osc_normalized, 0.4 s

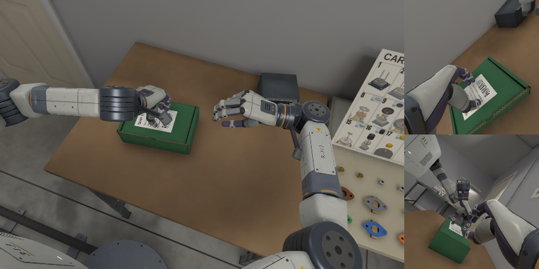R 547 -217 959, -15 79 -59, -14 58 80, 26, tips 15 26 125, 24 67 125, 6 67 125, -10 40 66, -21 39 59. L 539 -29 891, 4 0 -100, -100 3 -4, 46, tips 15 -16 124, 24 -77 125, 6 -77 125, -10 -40 66, -22 -39 60. Camera 189 -283 1513, 47 16 -87, 34 -94 1

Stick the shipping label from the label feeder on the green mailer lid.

[-0.012, -0.121, 0.065, 0.000, 0.000, 0.000, 0.45, 0.000, 0.000, 0.000, 0.000, 0.000, 0.000, 0.000, 0.000, 0.000, 0.000, 0.000, 0.000, 0.000, 0.000, 0.000, 0.002, -0.003, -0.063, 0.000, 0.000, 0.000, 0.06, 0.000, 0.000, 0.000, 0.001, 0.008, 0.000, 0.000, 0.000, 0.000, 0.000, 0.000, 0.000, 0.000, 0.000, 0.000]
